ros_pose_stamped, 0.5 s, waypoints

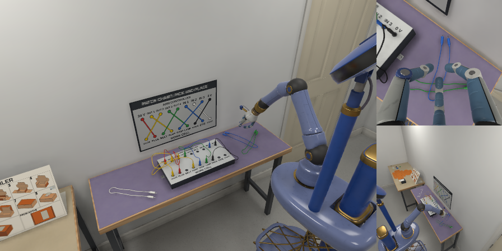R 636 -95 158, 50 17 -85, 1 -98 -19, 27, tips 0 -21 147, 19 11 147, -19 11 147. Base. Camera -338 996 1157, 69 -45 -57, -58 -82 -6
pose: {position: {x: 0.6365, y: -0.0948, z: 0.1576}, orientation: {x: -0.961, y: 0.020, z: -0.259, w: 0.095}}
gripper: {position: 0.0271}
thumb: {thumb_x: 0.0000, thumb_y: -0.0214, thumb_z: 0.1468}
index: {index_x: 0.0186, index_y: 0.0108, index_z: 0.1465}
middle: {middle_x: -0.0188, middle_y: 0.0109, middle_z: 0.1468}
base: {forward: 0.0000, left: 0.0000, turn_left: 0.000}

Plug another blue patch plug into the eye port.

pose: {position: {x: 0.6742, y: -0.0898, z: 0.1430}, orientation: {x: -0.897, y: 0.283, z: -0.275, w: 0.201}}
thumb: {thumb_x: 0.0000, thumb_y: -0.0221, thumb_z: 0.1469}
index: {index_x: 0.0192, index_y: 0.0112, index_z: 0.1468}
middle: {middle_x: -0.0193, middle_y: 0.0111, middle_z: 0.1466}
base: {forward: -0.0001, left: -0.0001, turn_left: 0.000}
